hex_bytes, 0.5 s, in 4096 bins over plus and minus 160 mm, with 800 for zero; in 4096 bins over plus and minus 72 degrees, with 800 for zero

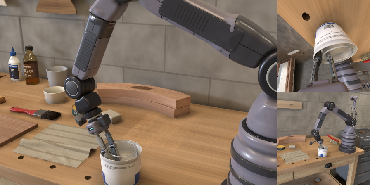R -66 431 711, 42 86 -28, 56 0 83, 13. Camera 512, 0 34 94, 100 0 0

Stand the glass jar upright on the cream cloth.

7FE80F804800800800FFF
